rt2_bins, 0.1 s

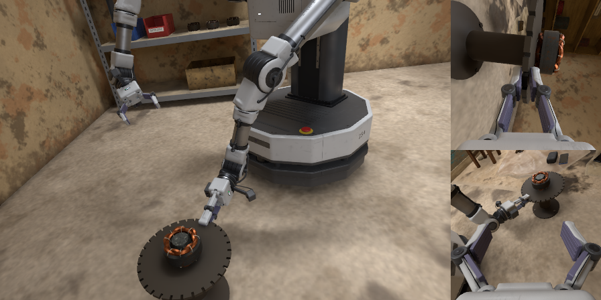R 624 -144 421, 17 90 -40, 93 -28 -25, 96. L 658 170 186, 89 41 -19, 17 8 98, 11. Camera 917 658 727, -51 -69 -51, -75 65 -13

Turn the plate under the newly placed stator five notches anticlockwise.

0 128 128 128 128 128 128 0 128 128 128 129 129 127 175
